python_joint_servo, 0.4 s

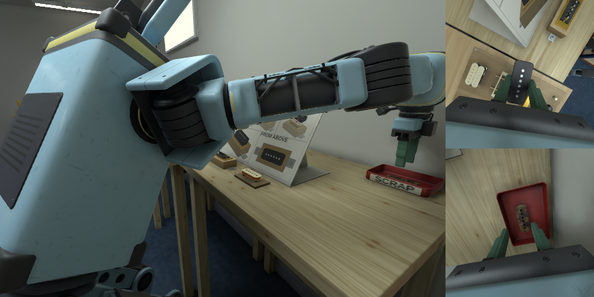R joints -36 118 59 53 104 -87 101, 540 -629 77, 0 -2 -100, 92 -39 1, 47. L joints 135 31 -96 91 -68 80 -40, 539 98 120, -4 -25 -97, -99 16 0, 35. Torso joints 354. Base. Camera -203 -547 285, 77 57 -28, 59 -81 -3
right.servo_j([-0.635, 2.061, 1.022, 0.928, 1.817, -1.524, 1.763])
right.gripper.move(0.047)
left.servo_j([2.364, 0.546, -1.677, 1.592, -1.192, 1.396, -0.707])
left.gripper.move(0.035)
torso.move(0.354)
base.move(0.000, 0.000, 0.000)

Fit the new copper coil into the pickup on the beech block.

right.servo_j([-0.516, 1.954, 1.005, 1.112, 1.758, -1.579, 1.852])
right.gripper.move(0.050)
left.servo_j([2.364, 0.545, -1.678, 1.591, -1.192, 1.396, -0.707])
left.gripper.move(0.000)
